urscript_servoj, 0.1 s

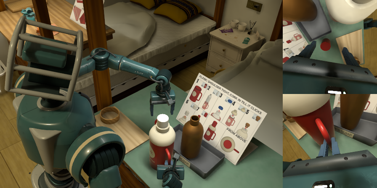R joints -16 38 -7 116 70 -41 -44, 405 -185 108, 57 64 -51, 75 -67 0, 12. L joints 91 7 -100 67 -85 81 -65, 529 4 214, 0 -1 -100, -83 56 0, 86. Torso joints 490. Base. Camera -194 -727 1156, 49 60 -63, 77 -63 0
servoj([-0.2771, 0.6585, -0.1258, 2.0322, 1.2133, -0.7217, -0.7594]) # right
rq_move(226) # right
servoj([1.5888, 0.1284, -1.7520, 1.1682, -1.4757, 1.4090, -1.1331]) # left
rq_move(55) # left
set_torso([0.490])
set_base([0.000, 0.000, 0.0000])

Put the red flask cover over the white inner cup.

servoj([-0.2802, 0.6569, -0.1256, 2.0303, 1.2202, -0.7134, -0.7729]) # right
rq_move(255) # right
servoj([1.5141, 0.1377, -1.7833, 1.0802, -1.5181, 1.3402, -1.2030]) # left
set_base([0.000, 0.000, -0.0001])
